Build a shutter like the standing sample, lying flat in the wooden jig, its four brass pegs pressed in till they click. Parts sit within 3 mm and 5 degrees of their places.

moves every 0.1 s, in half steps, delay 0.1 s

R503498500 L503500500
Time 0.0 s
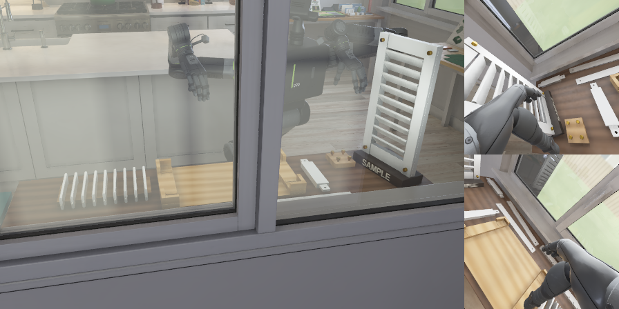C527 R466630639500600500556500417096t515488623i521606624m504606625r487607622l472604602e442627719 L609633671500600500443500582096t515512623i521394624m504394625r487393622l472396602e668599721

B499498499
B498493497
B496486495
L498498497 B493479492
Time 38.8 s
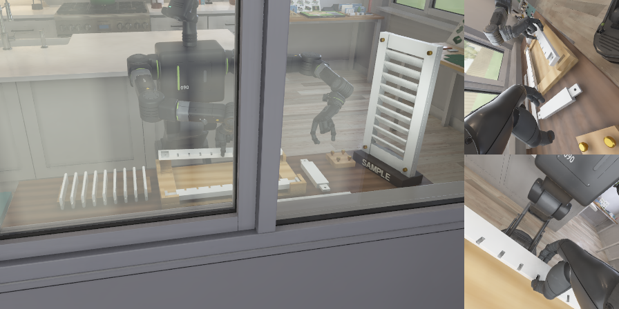C527 R487696652495600499477500597037t515521624i523572625m507572625r490543556l478542551e423644638 L591685660517591462592500540061t515491624i524415626m506415625r490460566l478461560e585633758

hold
hold
R498496504495498497500
R497498505491498495500
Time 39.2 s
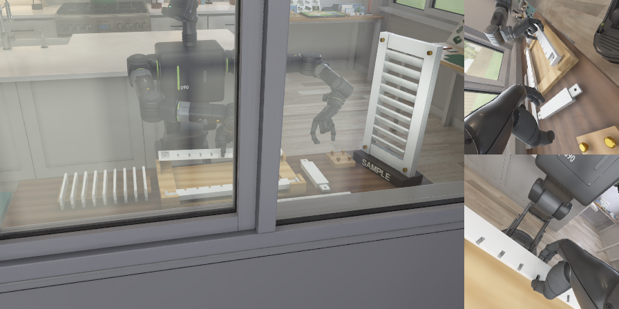C527 R487696652495600499477500597037t515521624i523572625m507572625r490543556l478542551e423644638 L591685660517591462592500540061t515491624i524415626m506415625r490460566l478461560e585633758

R495508504489498496500
R497520502492498496500
R502520503
R508514504500500497500
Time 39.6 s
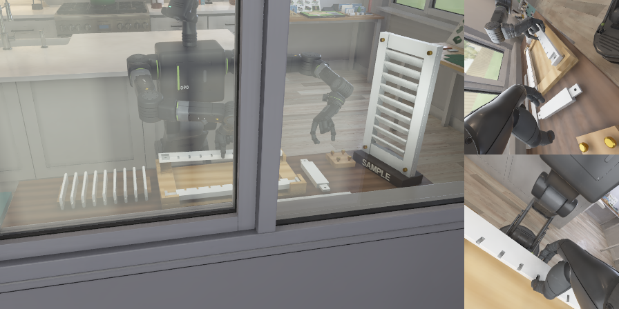C527 R487698652498600492475507597037t515521624i523572625m507572625r490543556l478542551e422644637 L591685660517591462592500540061t515491624i524415626m506415625r490460566l478461560e585633758

R505516503501500494500e504504502
R498520504502500493500
R495512509502500493500
R494504515
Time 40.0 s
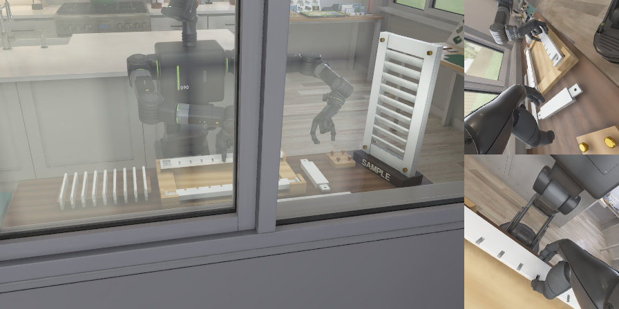C527 R488703653501600493475507597037t515521624i523572625m507572625r490543556l478542551e421646638 L591685660517591462592500540061t515491624i524415626m506415625r490460566l478461560e585633758

R496504514
R496508508
R498512504
R498512501
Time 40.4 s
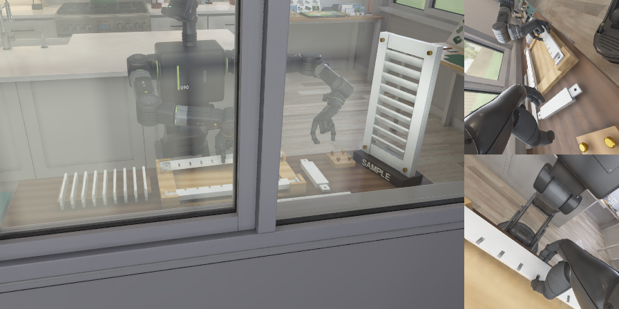C527 R487704655503600493476507597037t515521624i523572625m507572625r490543556l478542551e420647638 L591685660517591462592500540061t515491624i524415626m506415625r490460566l478461560e585633758

R497508500
hold
hold
Rt502522495i499489498m499489497 L490502487503504500500
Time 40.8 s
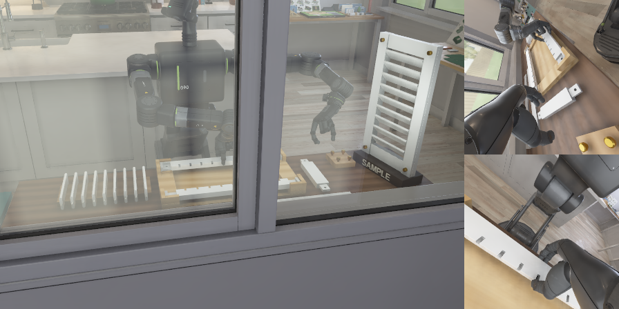C527 R487706655503600493476507597037t515521624i523572625m507572625r490543556l478542551e420648638 L591685660517591462592500540061t515491624i524415626m506415625r490460566l478461560e585633758

R497498500t500501500i500500501m500499500 L482508471507508502500
Rt500499500i500501500m500501500 L473514450511514504500
R499494498t500499500i500502500m500502500 L466520435514518504500e501530405
R499478498t500499499i500502499 L460532427517520505500e494530390
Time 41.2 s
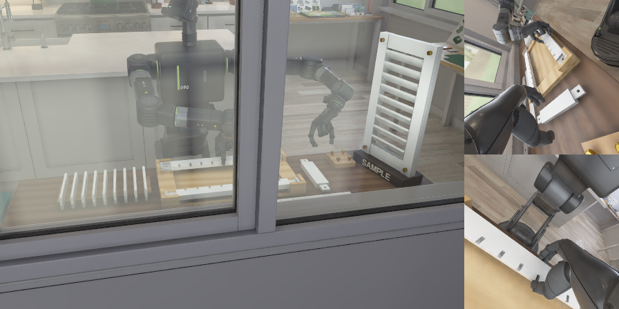C527 R487706655503600493476507597041t515518625i524574626m507574626r490543556l478542551e420648638 L587688653512593466595500532061t515491624i524415626m506415625r490460566l478461560e585639744

R497458500t500499500i500502500m500502500 L461542432517518505500
R492434499500506500500t500493500i500508500m500508500r500500503l500498502 L472560456512512503500
R485420497500512500500t500493500m500509500r500499504l500499503e482458487 L485568481506506501500
R471442490500522500500t500495500i500504500m500504500r500498507l500499504 L493558498
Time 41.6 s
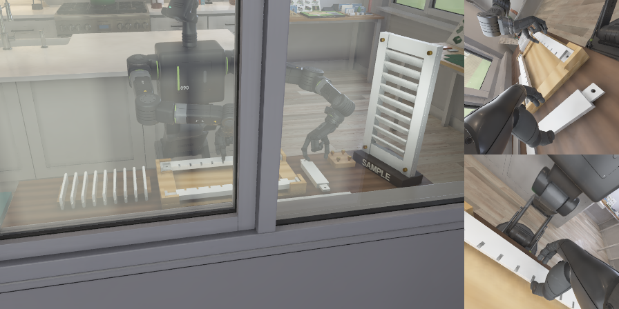C527 R487698654503600493477507597047t515515624i524578626m507578626r490543557l478541552e419645637 L580697641505597474598500522061t515491624i524415626m506415625r490460566l478461560e583644729

R463474483502532499500t500499500 L497536502
R457492478504538499500r500501503l501498503 L498516501
R453494476504540499500r500500502l501499503
R454492478503540500500r500500502l501499503 L497498500
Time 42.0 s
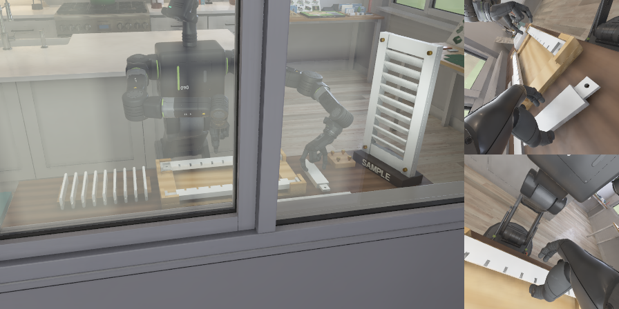C527 R479690650502600494502506600056t515511624i524582626m506582626r490541564l479539557e403642633 L580707641505597475598500521061t515491624i524415626m506415625r490460566l478461560e581647727

R455492479503538500500
R457492478502538499500r500499501e432494501
R457492478502538499500e428494503
R455492479504538499500e431496506
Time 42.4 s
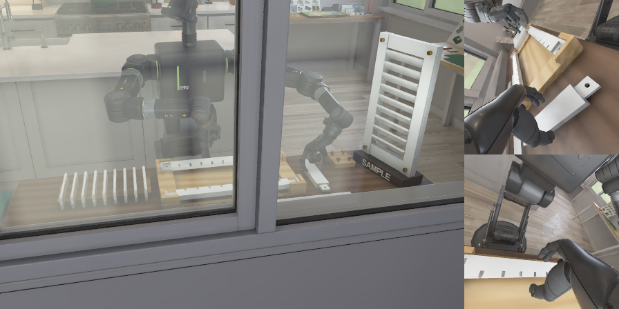C527 R470689645500600495530504595056t515511624i524582626m506582626r490540566l479539559e388641634 L580707641505597475598500521061t515491624i524415626m506415625r490460566l478461560e581647727

R454494478504540499500
R456492476502538499500
R455492479503538500500
R455492479503538500500
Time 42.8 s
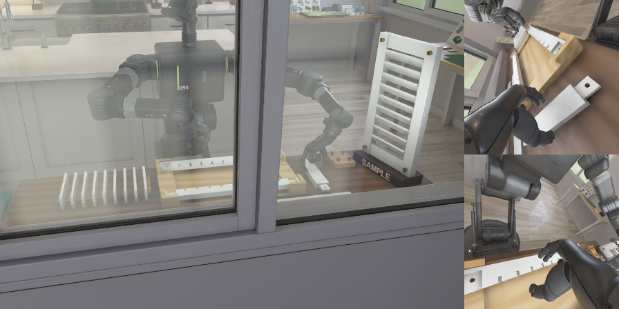C527 R460688640500600498556502583056t515511624i524582626m506582626r490540566l479539559e373641637 L580707641505597475598500521061t515491624i524415626m506415625r490460566l478461560e581648727

R450492476502538499500
R437494469496538495500
R422494463492536493500e407484544
R409496457487530493500
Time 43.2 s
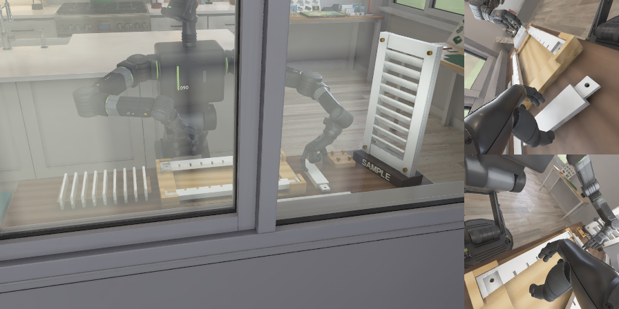C527 R449687634501600497578501563056t515511624i524582626m506582626r490540566l479539559e356639644 L580707641505597475598500521061t515491624i524415626m506415625r490460566l478461560e581648727

R403496452484526492500 L498496501
R399498450483524491500
R400496449481522492500
R399496450481522492500
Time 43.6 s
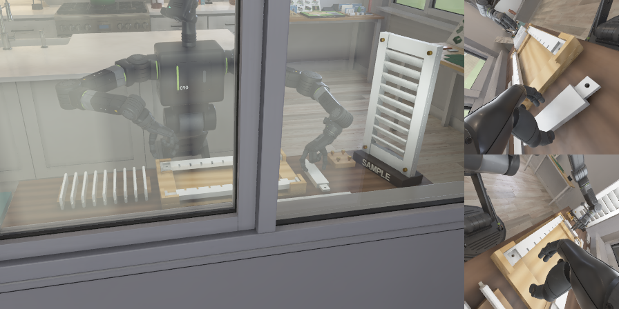C527 R428686624505599484589502546056t515511624i524582626m506582626r490540566l479539559e338637658 L580707641505597475598500521061t515491624i524415626m506415625r490460566l478461560e581648727

R402496450481522492500
R403498452481524492500
R403498452483524491500
R406498452484522492500
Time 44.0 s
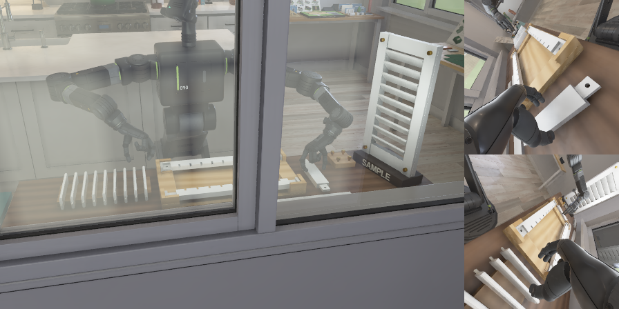C527 R410686614507596471595503532056t515511624i524582626m506582626r490540566l479539559e329635669 L580707641505597475598500521061t515491624i524415626m506415625r490460566l478461560e581648727

R414498456485520494500
R435498467486516496500
R458498480490510497500
R480498491496504498500
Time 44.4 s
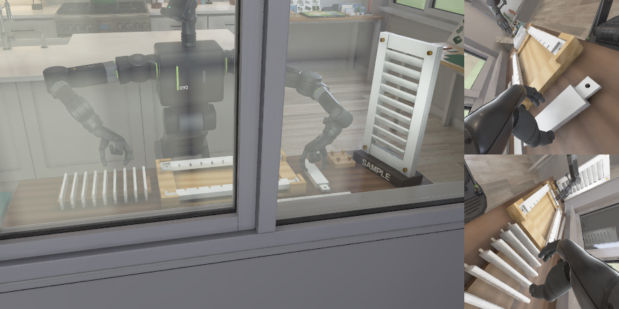C527 R392685604507591460598501518056t515511624i524582626m506582626r490540566l479539559e323632680 L580706641506597475598500521061t515491624i524415626m506415625r490460566l478461560e581648727

hold
hold
hold
hold
hold
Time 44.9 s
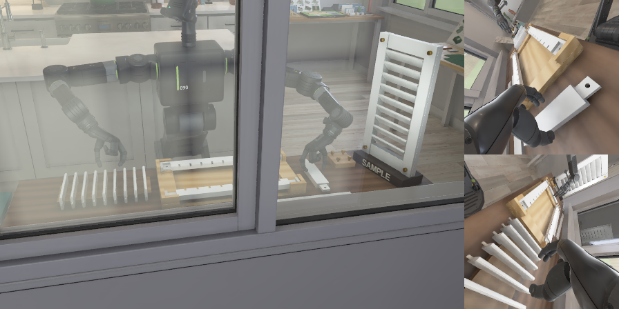C527 R389685603507591458599500516056t515511624i524582626m506582626r490540566l479539559e322632681 L580707641506597475598500521061t515491624i524415626m506415625r490460566l478461560e581648727

R501498502
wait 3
L500510503
L500524503
L500530500
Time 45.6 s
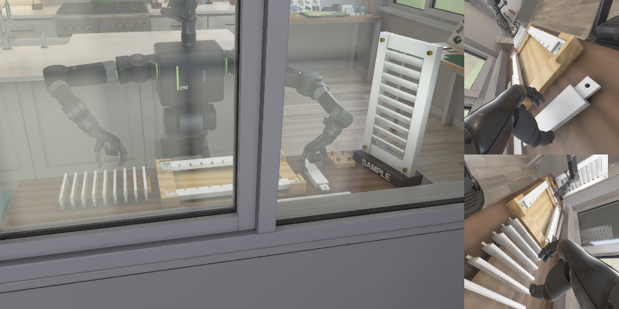C527 R389685603507591458599500516056t515511624i524582626m506582626r490540566l479539559e322632681 L580708641506597475598500521061t515491624i524415626m506415625r490460566l478461560e581649727

L500526500
L500514500
hold
hold
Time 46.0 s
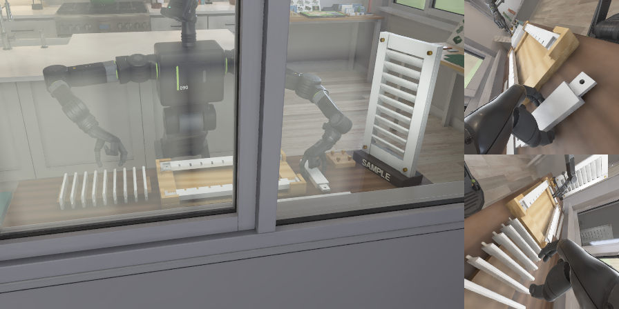C527 R389685603507591458599500516056t515511624i524582626m506582626r490540566l479539559e322632681 L580713641505597475598500521061t515491624i524415626m506415625r490460566l478461560e580650726

hold
hold
hold
L501498502
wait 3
Lt500494500i500505500m500506500
Lt500489500i500511500m500511500
Lt500488500i500512500m500512500
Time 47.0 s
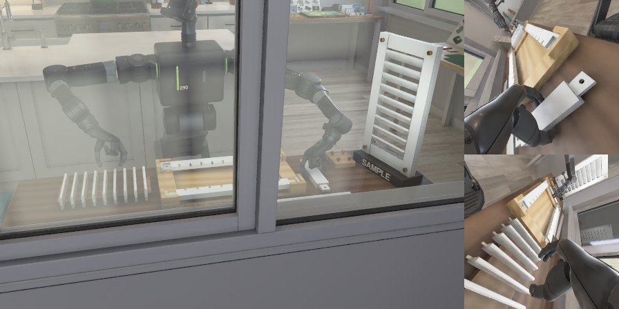C527 R389685603507591458599500516056t515511624i524582626m506582626r490540566l479539559e322632681 L580713641506597475598500521054t515488624i524418626m506418625r490460566l478461560e580650726

Lt500489500i500512500m500512500
Lt500493499i499503499m500503499r500500499l501500499
L501500502t502476494i498510497m500509496r500500497l501500497
Lt504460487i498517495m499516493
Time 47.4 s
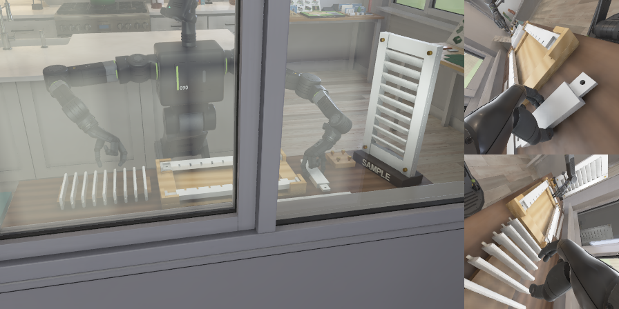C527 R389685603507591458599500516056t515511624i524582626m506582626r490540566l479539559e322632681 L580713641506597475598500521045t515485625i524424626m506424626r490460566l479461559e580650726

Lt504458485i498520495m499519493r500500497l501500497
Lt504458485i498523494m499522492r500500497l501500497
Lr500500497
Lr500500497l500500498
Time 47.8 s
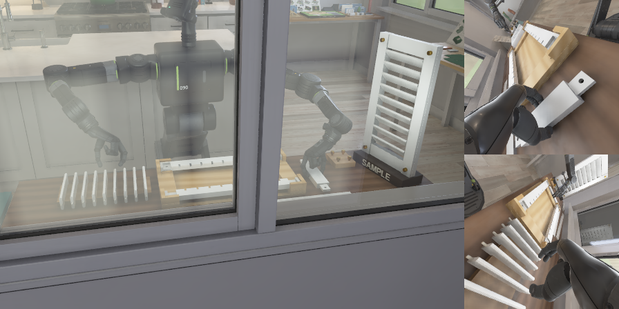C527 R389685603507591458599500516056t515511624i524582626m506582626r490540566l479539559e322632681 L580713641506597475598500521043t515482624i524424625m506424625r490460562l479461555e580650726

Lr500500497l500500498
L500486500
L501468502r500499498l500499498
L498442501
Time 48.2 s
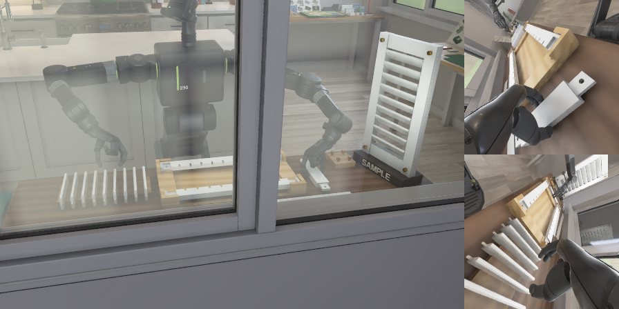C527 R389685603507591458599500516056t515511624i524582626m506582626r490540566l479539559e322632681 L580710641506597475598500521043t515482624i524424625m506424625r491460558l479460553e581649726

L496416501e510464510
L473416496r499499499l500499499e509466511
L436442490502500499500e505478506
L405472484502500496500e502492499
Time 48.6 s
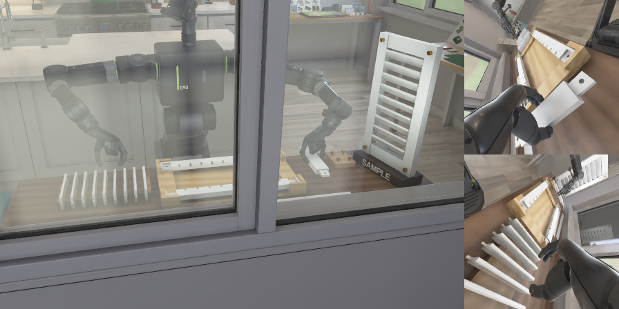C527 R389685603507591458599500516056t515511624i524582626m506582626r490540566l479539559e322632681 L576696640506597475598500521043t515482624i524424625m506424625r490459557l479459552e582644728

L393486478r500498499l500499499e498498491
L389496479500500497500e495502481
L389496479e492504471
L390496480500500497500e490504465
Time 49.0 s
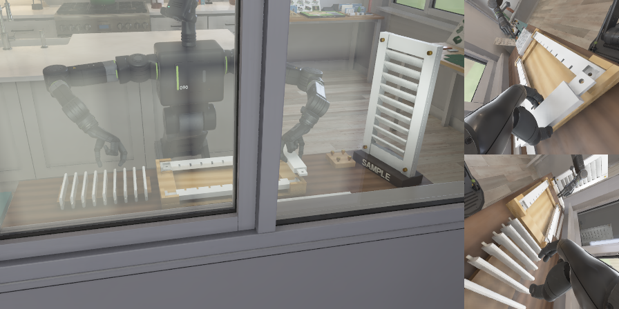C527 R389685603507591458599500516056t515511624i524582626m506582626r490540566l479539559e322632681 L553694636509597476598496521043t515482624i524424625m506424625r490457556l478458551e582643726

L391496482e486506457
R501498502 L390496480500500497500e483506452
L391498479e479506448
L391496479500500497500e473504440
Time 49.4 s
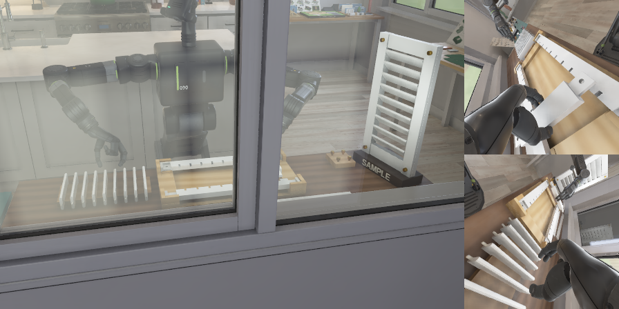C527 R389685603507591458599500516056t515511624i524582626m506582626r490540566l479539559e322632681 L530694631511597477597494522043t515482624i524424625m506424625r490457556l478458551e579644717

L393498481500500497500e469502435
L390496480500500497500
L390498480500500497500
L390494480500500497500
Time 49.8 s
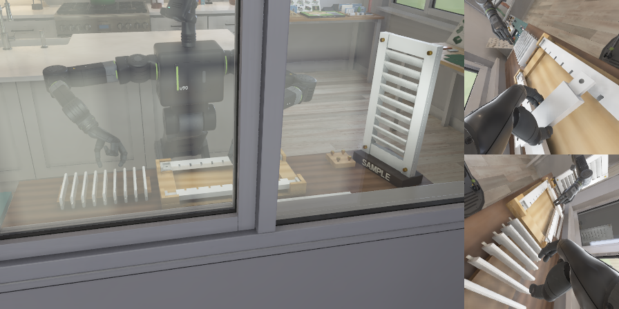C527 R389686603507591458599500516056t515511624i524582626m506582626r490540566l479539559e322632681 L506694627514596477597491522043t515482624i524424625m506424625r490457556l478458551e572645703

L393496481500498497500
L394496482
L394496482498500497500e432494434
L391496482499500496500e422490434
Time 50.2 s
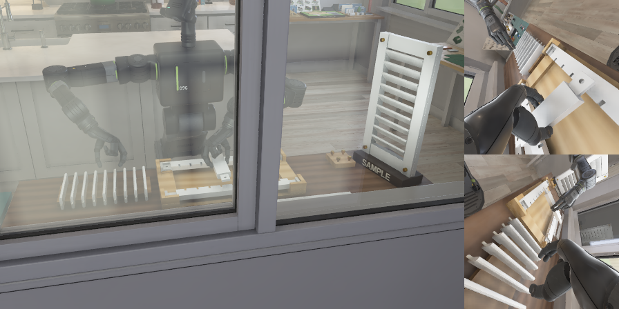C527 R389686603507591458599500516056t515511624i524582626m506582626r490540566l479539559e322632681 L483694623516596478597489522043t515482624i524424625m506424625r490457556l478458551e559646688

L391496482e415494438
L393498481500500497500e411496443
L393496481e405496448
L394498482499500498500e403496455
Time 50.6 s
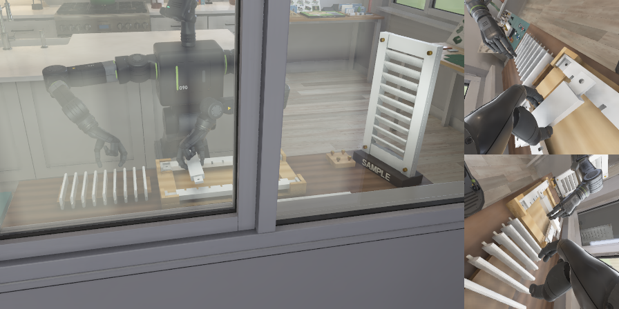C527 R389686603507591458599500516056t515511624i524582626m506582626r490540566l479539559e322632681 L459694618519596479596486522043t515482624i524424625m506424625r490457556l478458551e542644675

L398502484499500498500
L423512487499500498500
L459522494499500498500
L487524500
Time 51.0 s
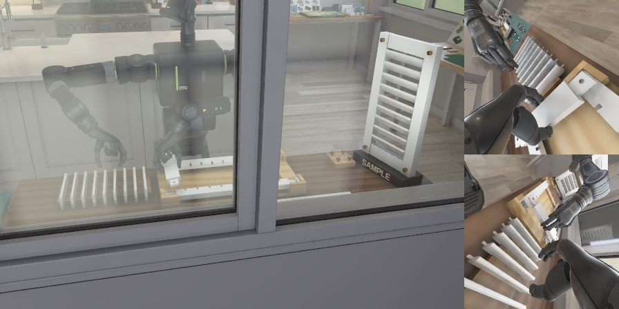C527 R389686603507591458599500516056t515511624i524582626m506582626r490540566l479539559e322632681 L440696615521596479596484523043t515482624i524424625m506424625r490457556l478458551e522644668

L501512502
hold
hold
hold
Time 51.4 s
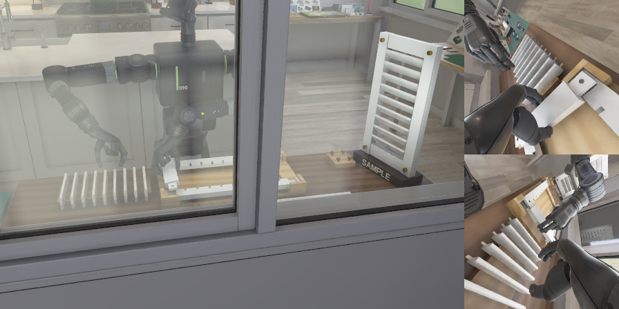C527 R389685603507591458599500516056t515511624i524582626m506582626r490540566l479539559e322632681 L439698615521595479596484523043t515482624i524424625m506424625r490457556l478458551e520646668

hold
L500506503
L498514501502500499500t503458485
L498516501
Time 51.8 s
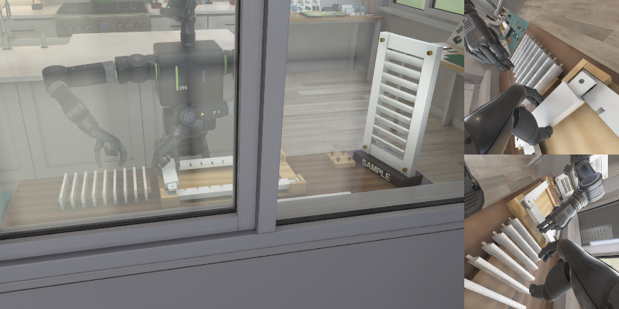C527 R389686603507591458599500516056t515511624i524582626m506582626r490540566l479539559e322632681 L439700615521595479596484523043t515482624i524424625m506424625r490457556l478458551e520646668

L501514502
L504508499
L505504496
L502502496
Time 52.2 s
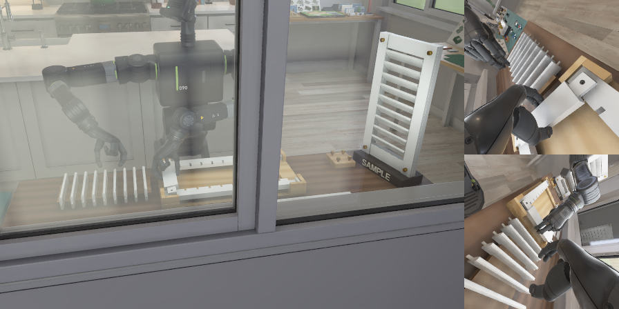C527 R389686603507591458599500516056t515511624i524582626m506582626r490540566l479539559e322632681 L439703614521596480596483522043t514482624i524424625m506424625r490457556l478458551e519648668

L499502498
L496502501498500501500
L493502501497500505500
L494500502496500514500
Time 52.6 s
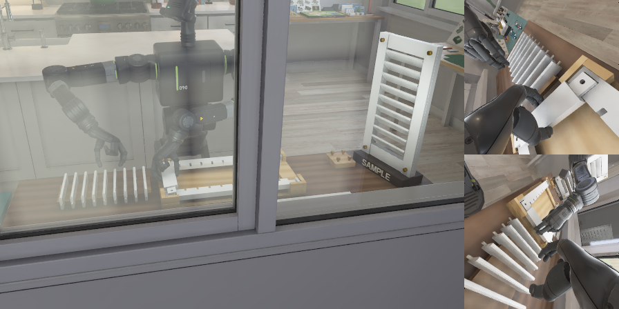C527 R389686603507591458599500516056t515511624i524582626m506582626r490540566l479539559e322632681 L438703614521596479596484523043t515483625i524425625m506425625r490457556l478458551e518649668

L497500502495500522500t503457484i498521495m500519494
L500502503495500522500
L500504503495502517500
L501508504
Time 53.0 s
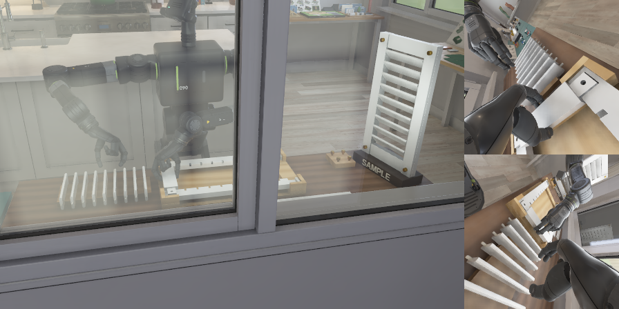C527 R389686603507591458599500516056t515511624i524582626m506582626r490540566l479539559e322632681 L438704614508597476597498523043t515484625i524426625m506426625r490457556l478458551e523653670

L501510504
L501506504502500499500
hold
L500502503
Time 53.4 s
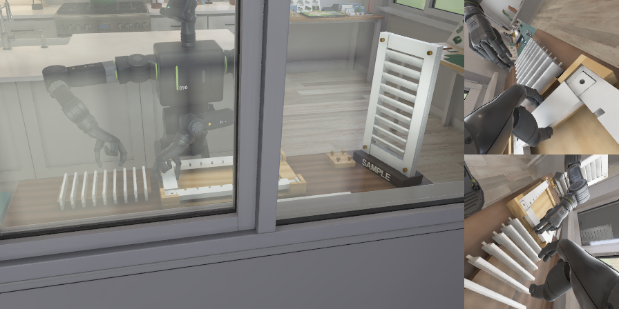C527 R389686603507591458599500516056t515511624i524582626m506582626r490540566l479539559e322632681 L438706614507597476597499523043t515484624i524426625m507425625r490457556l478458551e525655671

hold
Lt502466491i498516497m499515496
L500500503t500488498i499505499m500505499
Lt500501500i500499500m500499500
L500498503t500501500
L501494502t500501500i500498500m500498500
L501478502t500501500i500498500m500498500e501482494
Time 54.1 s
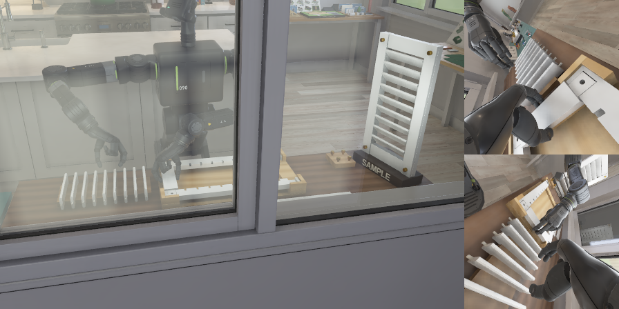C527 R389686603507591458599500516056t515511624i524582626m506582626r490540566l479539559e322632681 L438706614507597476597499523047t515486624i524424625m506424625r490457556l478458551e524655671

L502458503t500505499i500495500m500495500r500501501l500501501
L515434506498496501500t500509499i500491500m500491500r500503503l501503503
L533424509500488503500t500505500i500494500m500494500r500502506l500501504
L562444517501476504500t500501501l500501503
